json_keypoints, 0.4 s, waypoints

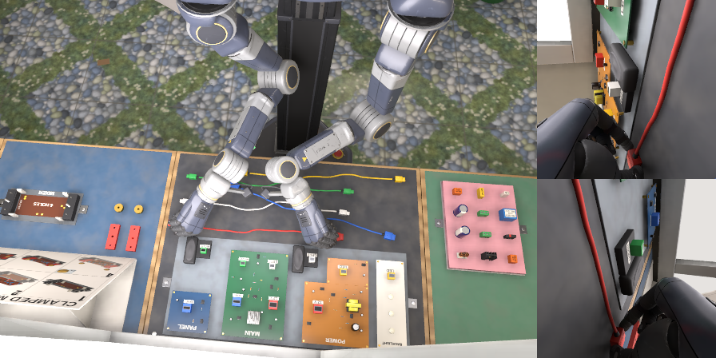R 439 -304 15, 1 -74 -67, 100 1 0, 9, tips 15 28 125, 15 60 126, 6 44 74, -10 40 66, -22 39 60. L 436 108 14, 0 74 -67, -100 0 0, 10, tips 15 -28 125, 15 -62 126, 6 -44 74, -10 -40 66, -21 -39 60. Base. Camera 732 -18 1092, -38 -5 -92, -9 100 -1
{"right": {"points": [437.9, -215.2, 94.9, 424.1, -304.5, 14.6, 453.6, -304.3, 14.6], "thumb": [14.8, 27.6, 124.9], "index": [15.4, 60.4, 126.1], "middle": [6.0, 43.8, 73.8], "ring": [-9.9, 40.2, 66.0], "little": [-21.5, 38.6, 60.0]}, "left": {"points": [436.3, 19.0, 94.1, 421.0, 108.2, 13.8, 451.2, 108.3, 13.9], "thumb": [15.3, -27.6, 124.6], "index": [15.3, -61.8, 125.7], "middle": [6.4, -43.7, 74.5], "ring": [-9.9, -40.2, 66.2], "little": [-21.3, -39.2, 59.6]}, "base": [0.0, 0.0, 0.000]}

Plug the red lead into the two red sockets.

{"right": {"points": [438.0, -215.3, 94.9, 428.8, -304.6, 14.7, 448.8, -304.4, 14.7], "thumb": [15.9, 43.0, 120.2], "index": [17.8, 44.7, 120.6], "middle": [6.0, 43.8, 70.8], "ring": [-9.9, 40.2, 63.0], "little": [-20.5, 38.6, 57.0]}, "left": {"points": [436.4, 18.8, 94.3, 426.2, 108.1, 14.0, 446.2, 108.1, 14.1], "thumb": [16.0, -39.5, 122.0], "index": [17.7, -49.5, 122.4], "middle": [6.4, -43.7, 71.5], "ring": [-9.9, -40.2, 63.2], "little": [-21.3, -39.2, 57.6]}, "base": [-0.1, 0.0, 0.000]}
